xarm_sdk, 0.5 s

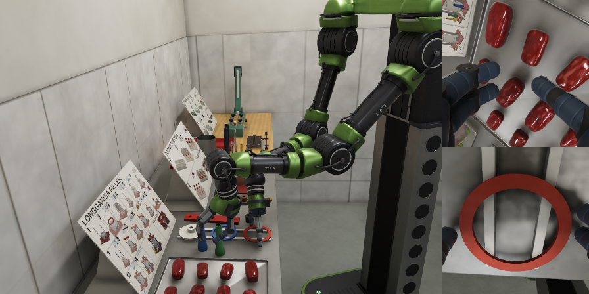R 529 75 820, 0 0 -100, -18 -98 0, 112, tips 0 -65 145, 12 64 147, -12 64 147. L 726 222 937, 48 0 -88, -88 0 -48, 29, tips 0 24 146, 12 -22 147, -12 -22 147. Base. Camera 871 1117 1567, -20 -91 -36, -97 23 -5
right.set_servo_cartesian([529.3, 75.3, 820.0, -179.9, 0.1, -10.3])
right.set_gripper_position(752)
right.move_thumb(0.0, -64.9, 145.3)
right.move_index(11.5, 63.9, 146.7)
right.move_middle(-11.5, 63.9, 146.7)
left.set_servo_cartesian([726.3, 222.0, 937.1, -151.5, 0.0, -90.0])
left.set_gripper_position(197)
left.move_thumb(0.0, 23.9, 145.5)
left.move_index(11.5, -22.4, 146.6)
left.move_middle(-11.5, -22.4, 146.6)
base.move(0.0, 0.0, 0.0)

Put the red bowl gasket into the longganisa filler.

right.set_servo_cartesian([529.1, 75.0, 819.0, -179.8, 0.0, -10.3])
right.set_gripper_position(621)
right.move_thumb(0.0, -53.9, 145.8)
right.move_index(11.5, 54.6, 147.2)
right.move_middle(-11.5, 54.8, 147.2)
left.set_servo_cartesian([726.2, 221.8, 937.1, -151.4, 0.0, -90.0])
left.move_thumb(0.0, 23.7, 145.7)
left.move_index(11.5, -22.7, 146.7)
left.move_middle(-11.5, -22.7, 146.7)
